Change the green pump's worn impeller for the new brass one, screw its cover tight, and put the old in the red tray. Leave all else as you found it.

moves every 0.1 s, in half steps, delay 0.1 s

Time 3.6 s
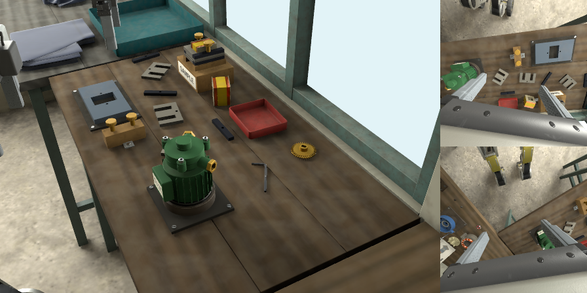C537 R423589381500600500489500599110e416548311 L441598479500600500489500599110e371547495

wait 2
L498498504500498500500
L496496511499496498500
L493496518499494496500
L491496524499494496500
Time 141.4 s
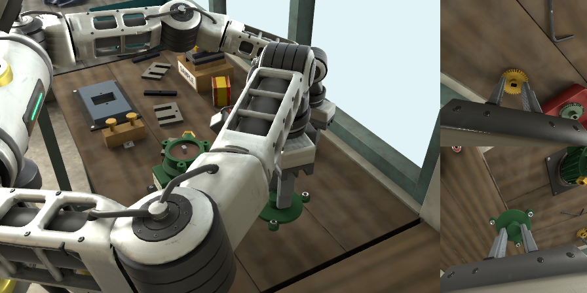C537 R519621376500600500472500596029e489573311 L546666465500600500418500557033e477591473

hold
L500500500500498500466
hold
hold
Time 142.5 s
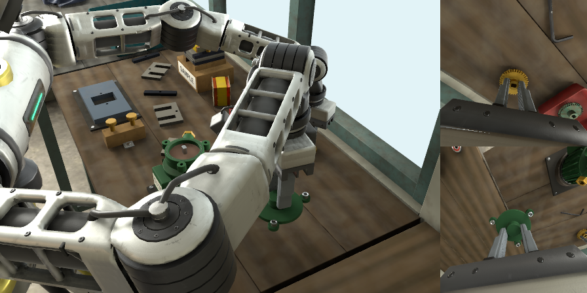C537 R519621376500600500472500596029e489573311 L546665465500600500417500556018e477590474

L476422488501506502500
L455426476501510502500
L435434463500514500500
L423442453498518501500
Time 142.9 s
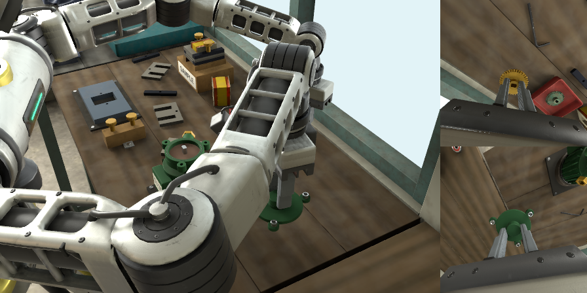C537 R519621376500600500472500596029e489573311 L541649462500600500420500560018e474577480

L415448449498520501500e460446540
L415448449500518500500e461448532
L416448451501518502500e464456525
L416448451500520503500e467462520
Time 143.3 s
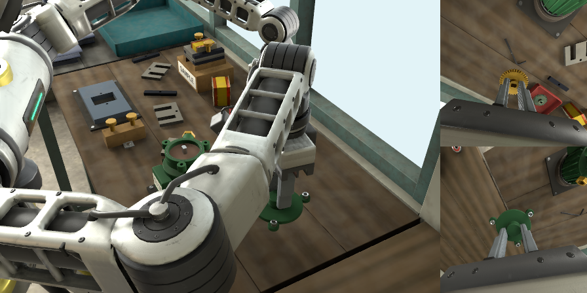C537 R519621376500600500472500596029e489573311 L524638452501600500429500570018e465565490

L415448449498520501500e469464516
L415450449498520501500e471466512
L412464449500520503500e478472507
L409478445500520503500e484476502
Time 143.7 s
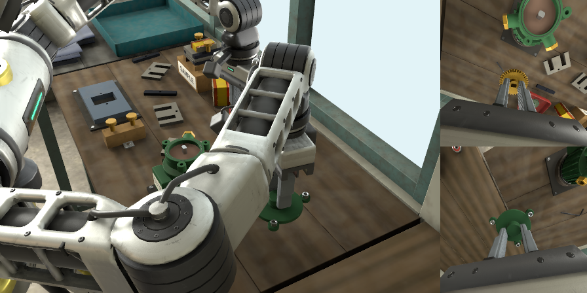C537 R519621376500600500472500596029e489573311 L506627441501600500440500580018e458557493

L408488444500520500500e489480496
L409496445500520500500e496482491
L428506457498516501500e502488489
L453514470498512501500
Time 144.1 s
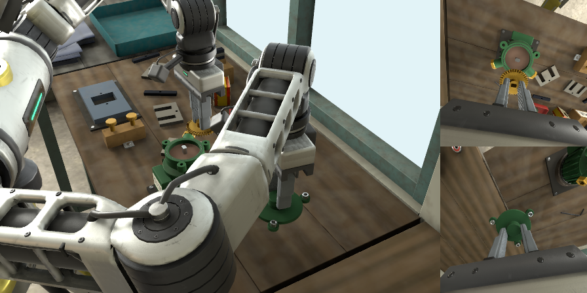C537 R519621376500600500472500596029e489573311 L486624430501600501452500588018e455553493

L476522485
L491526494
L499522498
L500516500
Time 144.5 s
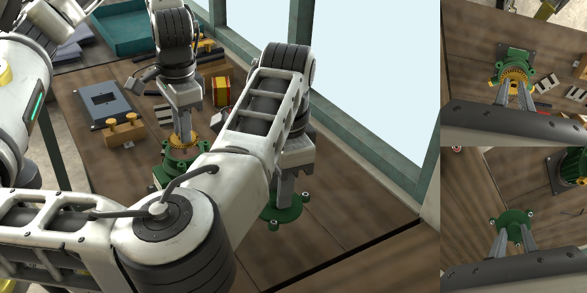C537 R519621376500600500472500596029e489573311 L479628426500600500457500590018e457553491

hold
hold
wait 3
L500502500
L500504500
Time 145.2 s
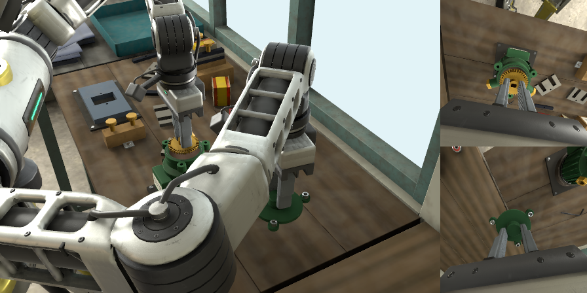C537 R519621376500600500472500596029e489573311 L479630426500600500457500590018e457554491

L500506500
L500508500
L500508500
hold
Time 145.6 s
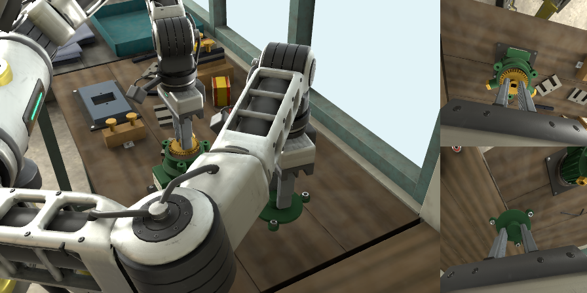C537 R519621376500600500472500596029e489573311 L479631426500600500457500590018e458554491

L499502498
hold
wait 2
L500502500
L500506500
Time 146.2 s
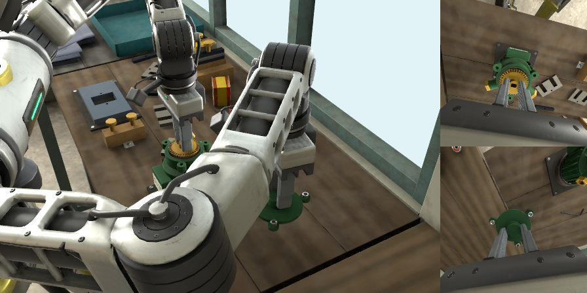C537 R519621376500600500472500596029e489573311 L479632426500600500457500590018e458554491

L500510500
L500510500
L500508500
L500506500
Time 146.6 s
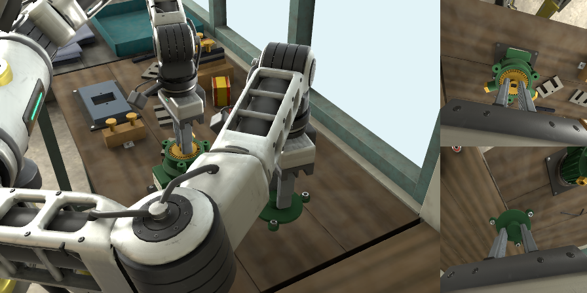C537 R519621376500600500472500596029e489573311 L479634426500600500457500590018e459555491

L500504500
hold
hold
L500502500500500500515
hold
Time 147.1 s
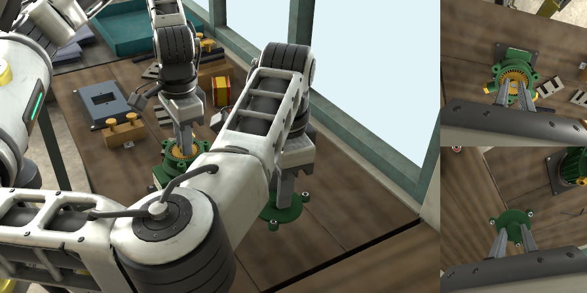C537 R519621376500600500472500596029e489573311 L479635426500600500457500590018e459556491

hold
hold
L499496498
L499488498
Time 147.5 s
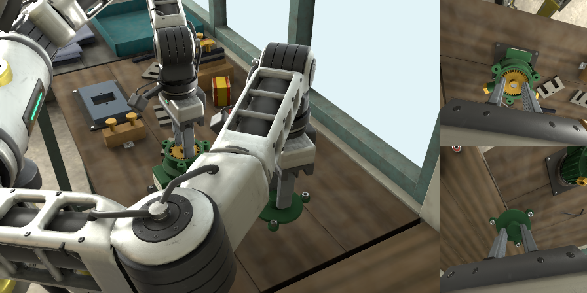C537 R519621376500600500472500596029e489573311 L479635426500600500457500590033e459556491

L501474502
L502458503
R498498501 L508452514
R496498505 L518458534e470490523
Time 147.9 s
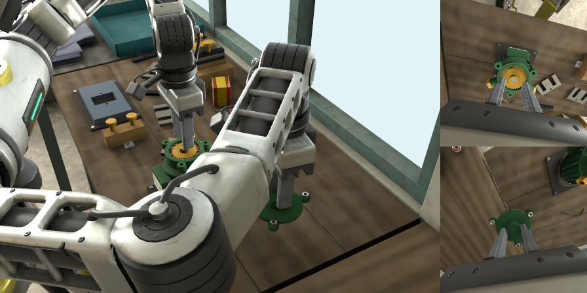C537 R519621376500600500472500596029e489573311 L480628426500600500457500590033e457554491

R490498513500498500500 L530470557
R483498520 L540482577
R476498531500496500500 L547488587
R468498541500494500500 L549490593
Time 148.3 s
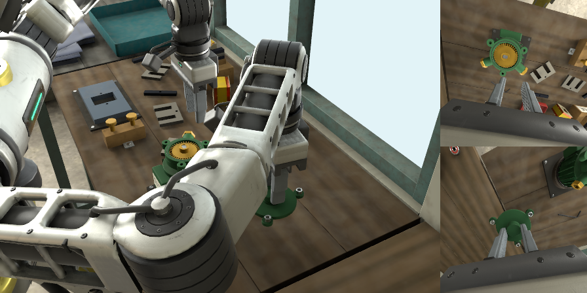C537 R517621379500600500471500596029e489573312 L487622440500600499457501590033e450555499

R463498548 L549490593e472518529
R460498550500496500500 L549490593e477516522
R458498551500494500500 L551490592e482512516
R458498551501494502500 L549492593
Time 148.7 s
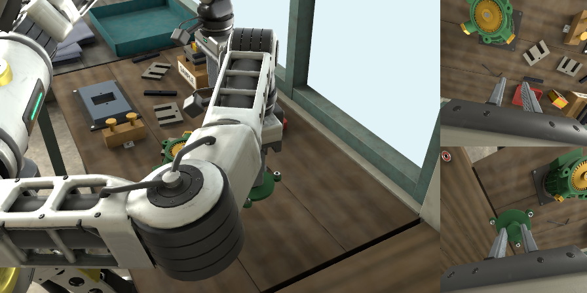C537 R508621390501600500467500594029e491572319 L498620460500600499457501590033e443560506

R458496551501494502500 L549490589
R458496551500494500500e504488545 L545490584
R458498551500496500500e502486546 L537492570
R460498550500496500500 L526494548
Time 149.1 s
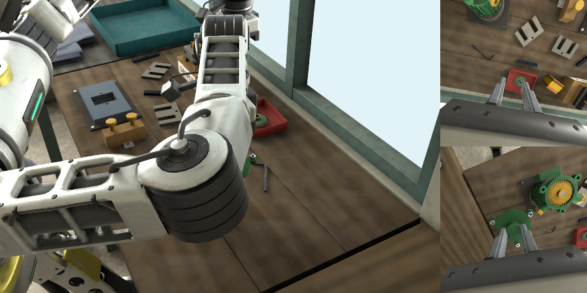C537 R499620401500600500463500593029e492570328 L508618479500600499457501590033e442562508

R460498550500494500500 L515496526
R458498551500494500500
R458498551500494500500 L501500502
R458496551
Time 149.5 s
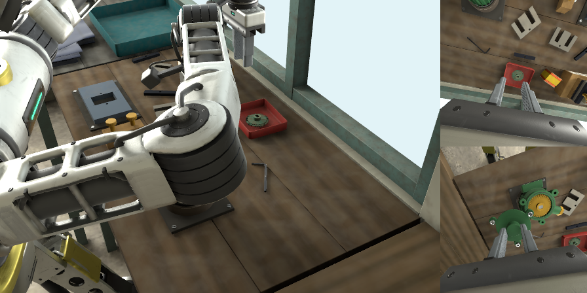C537 R490620412500600500459500591029e493569339 L511617484500600500457500590033e443563508

R461498549501496502500
R464502545501494502500
R469506538
R477510530502498499500
